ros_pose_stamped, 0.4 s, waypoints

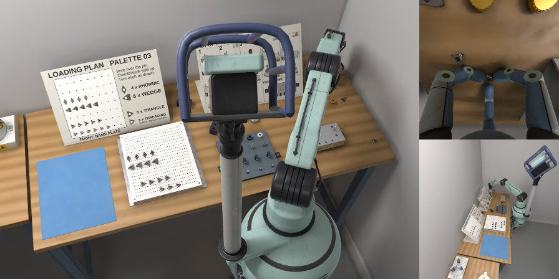R 507 -406 -2, 0 0 -100, 52 85 0, 18, tips 0 -17 133, 15 9 133, -15 8 133. Base. Camera -523 415 1409, 53 -17 -83, -31 -95 -1
pose: {position: {x: 0.5067, y: -0.4056, z: -0.0016}, orientation: {x: -0.271, y: -0.962, z: 0.000, w: 0.001}}
gripper: {position: 0.0184}
thumb: {thumb_x: 0.0000, thumb_y: -0.0174, thumb_z: 0.1327}
index: {index_x: 0.0148, index_y: 0.0086, index_z: 0.1329}
middle: {middle_x: -0.0149, middle_y: 0.0085, middle_z: 0.1328}
base: {forward: 0.0000, left: 0.0000, turn_left: 0.000}

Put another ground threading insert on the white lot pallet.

pose: {position: {x: 0.5067, y: -0.4056, z: -0.0056}, orientation: {x: -0.271, y: -0.963, z: 0.000, w: 0.001}}
gripper: {position: 0.0076}
thumb: {thumb_x: 0.0000, thumb_y: -0.0148, thumb_z: 0.1324}
index: {index_x: 0.0098, index_y: 0.0056, index_z: 0.1329}
middle: {middle_x: -0.0099, middle_y: 0.0055, middle_z: 0.1328}
base: {forward: 0.0000, left: -0.0001, turn_left: 0.000}
